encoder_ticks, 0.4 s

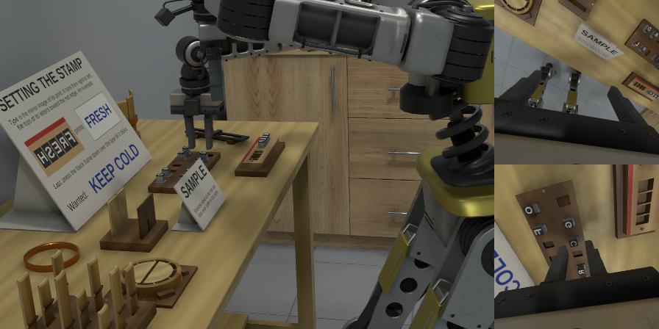R joints 45 61 -50 90 -110 90 -51, 445 -383 849, 0 1 -100, -96 28 0, 29. L joints 103 1 -87 83 -77 95 -98, 397 -74 1058, 0 0 -100, 0 -100 0, 110. Torso joints 414. Base. Camera 385 1370 1427, -2 -94 -34, -100 4 -6
2565,2742,1480,3077,802,3067,1463,29,3225,2060,1058,2987,1170,3127,939,110,414,0,0,2048

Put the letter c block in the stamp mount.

2566,2719,1472,3048,786,3054,1459,29,3224,2060,1058,2987,1171,3127,938,110,414,0,0,2048
